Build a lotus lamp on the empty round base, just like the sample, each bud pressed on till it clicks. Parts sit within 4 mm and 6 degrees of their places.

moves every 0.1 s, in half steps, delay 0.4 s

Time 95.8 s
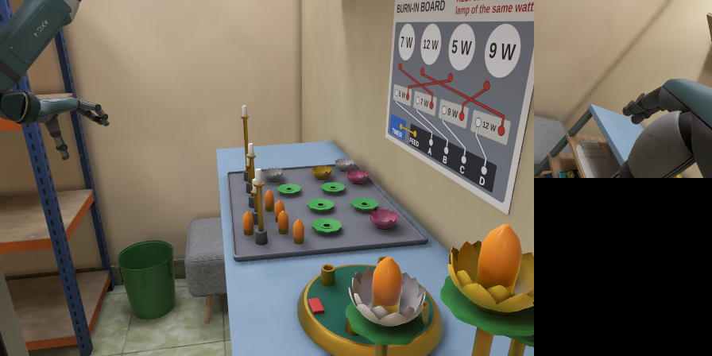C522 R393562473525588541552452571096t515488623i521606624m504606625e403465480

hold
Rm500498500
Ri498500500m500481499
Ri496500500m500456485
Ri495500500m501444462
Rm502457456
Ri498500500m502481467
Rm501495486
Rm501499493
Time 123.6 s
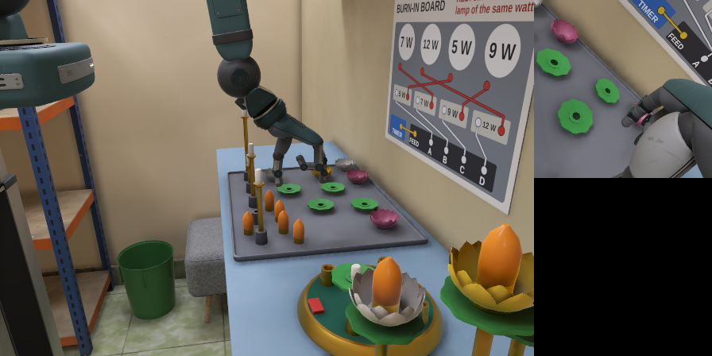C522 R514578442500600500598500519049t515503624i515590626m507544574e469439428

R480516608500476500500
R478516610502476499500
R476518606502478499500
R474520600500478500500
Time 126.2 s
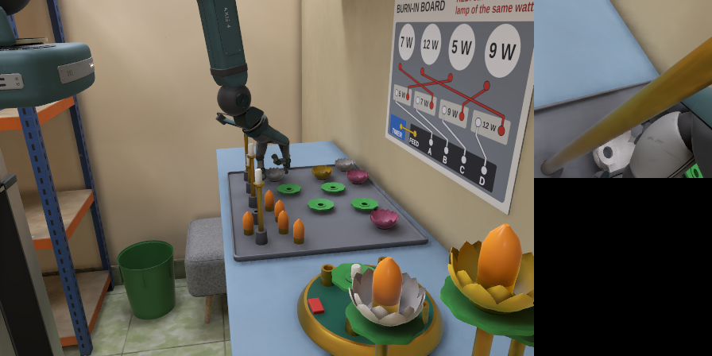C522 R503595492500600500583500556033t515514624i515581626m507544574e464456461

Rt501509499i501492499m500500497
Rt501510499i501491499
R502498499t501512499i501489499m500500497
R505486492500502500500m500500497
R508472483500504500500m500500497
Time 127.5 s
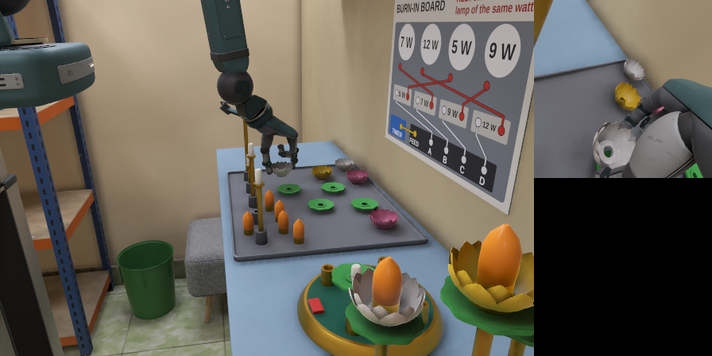C522 R509583469500600500592500540029t515517624i515579626m507544565e466446448

R517474391498526501500
R516476389500526500500
R515476388500526500500
R515476388498526501500
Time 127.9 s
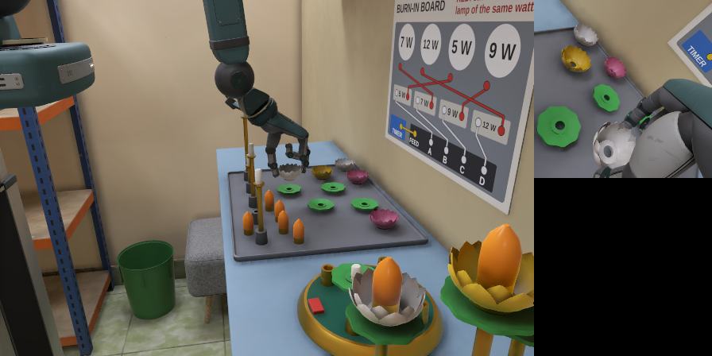C522 R512578450500600500597500525030t515517624i515579626m507545564e468439434

R515478388498524501500
R514478389499524498500
R514478389499524498500
R514478389500524500500
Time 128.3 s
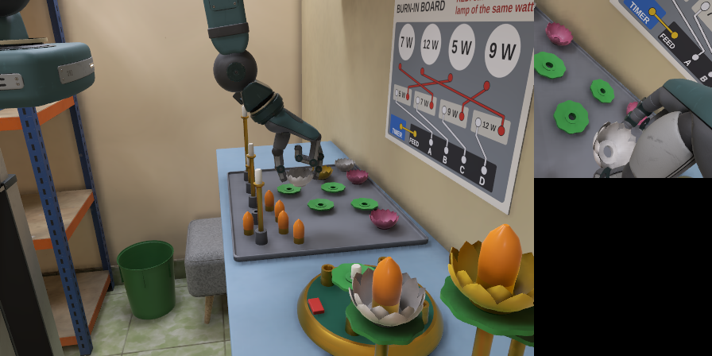C522 R516572423499600501600501502030t515517624i515579626m507545564e467434420

R514480389498524501500
R512482387498524501500
R512480387500524500500
R512480387499522498500
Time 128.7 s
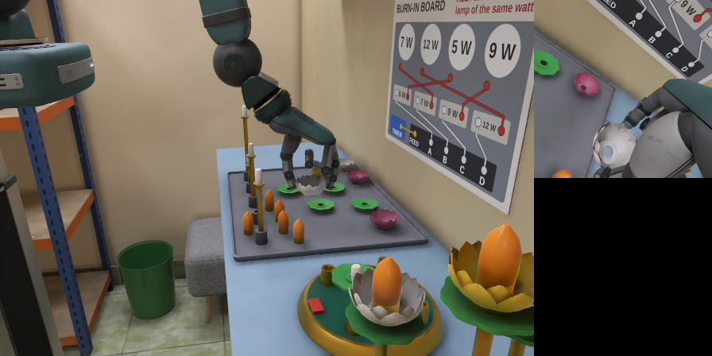C522 R519567400500600501599500484030t515517624i515579626m507545564e464431407

R512482387497520499500
R511484388498520501500
R509488389500520500500
R510492394500518500500
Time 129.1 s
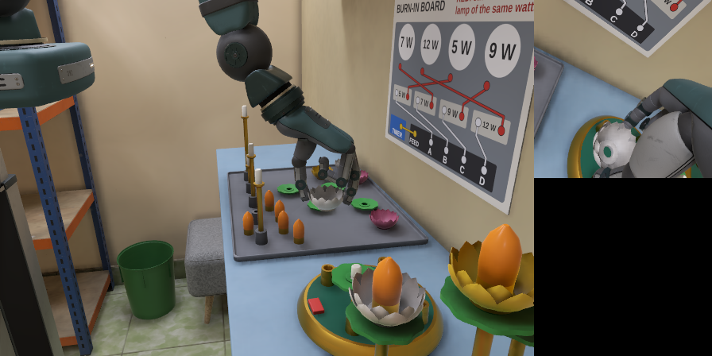C522 R522563377500600500594500467030t515517624i515579626m507545564e461430395

R507498412500514500500
R504506436499510498500
R502508466
R498508487
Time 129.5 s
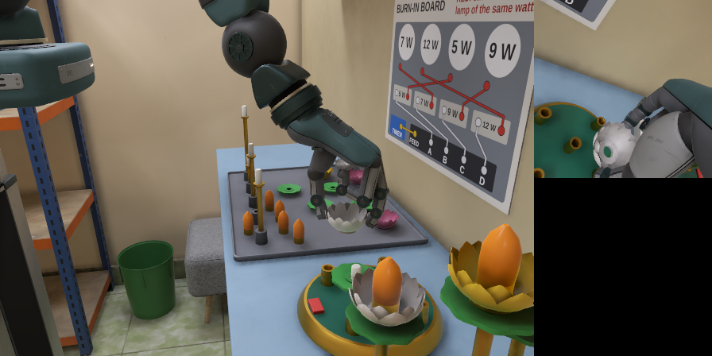C522 R525561354499600501589501454030t515517624i515579626m507545564e458432385

R499504496500500500500
R499502498500500500500
hold
hold
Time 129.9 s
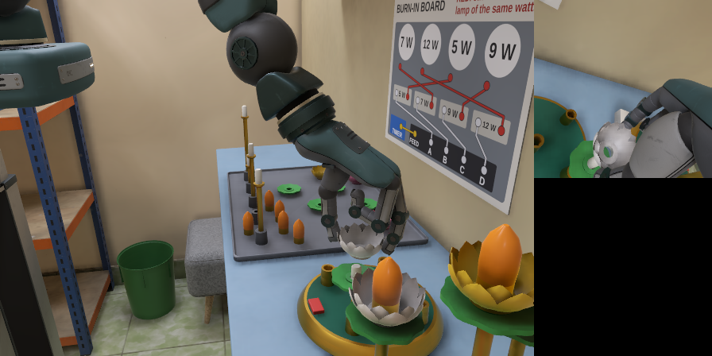C522 R526563348500600500587500451030t515517624i515579626m507545564e458435381

hold
R498504501
R498510501
R498512501
R497510499
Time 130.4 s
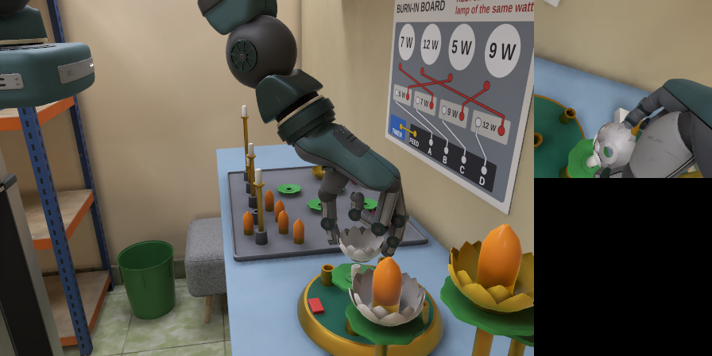C522 R526563347500600500587500451030t515517624i515579626m507545564e458435381

R497510499
R497510499
R500510500
R500510500
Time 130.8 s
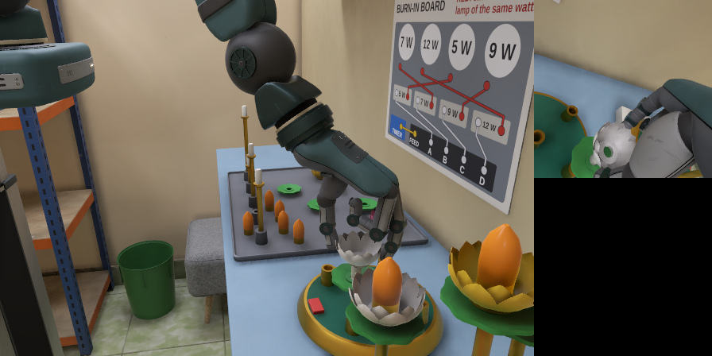C522 R525565348500600500587500451030t515517624i515579626m507545564e459437381

R498512501
R498512501
R501510502
R503510501
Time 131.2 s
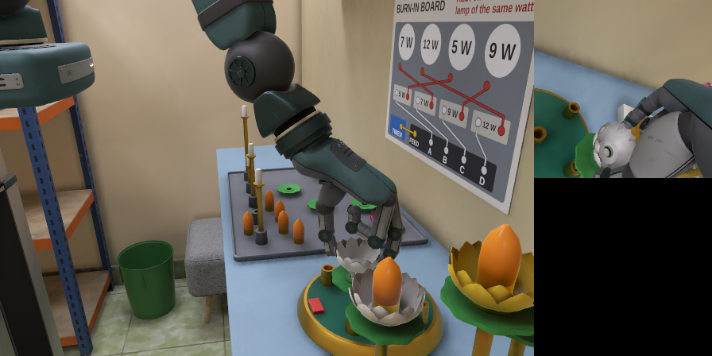C522 R525567348500600500587500451030t515517624i515579626m507545564e460438380

R500510500
R500510500
hold
hold
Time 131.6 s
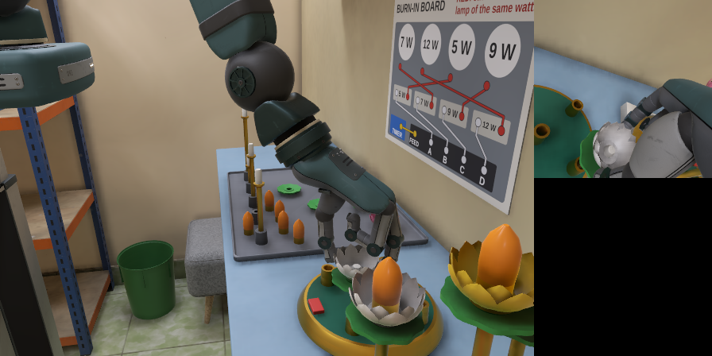C522 R525570348500600500587500451030t515517624i515579626m507545564e461440380

hold
R500502500t500507499i500493499m500500499
R500500500t500502500i500498500m500500499
R500498500t500498500i500502500m500500501
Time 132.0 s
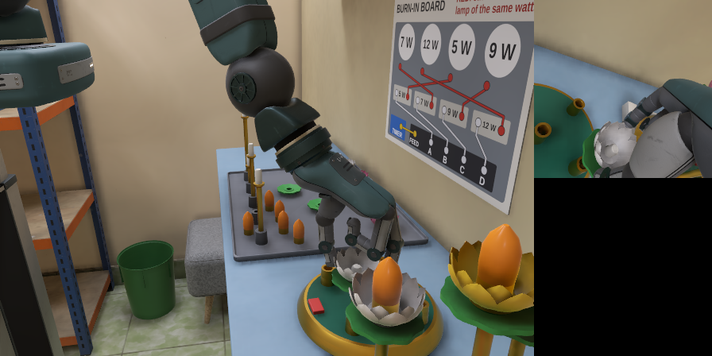C522 R525571348500600500587500451030t515516624i515579625m507545563e462441379

R500496500t500496500i500504500m500500501
R500482500t500494500i500506500m500500502
R500468500t500494500m500499505
R498462501t500496500i500502500m500499507
R498462501m500499507
R500476500i500499500m500500505
Rm499500503
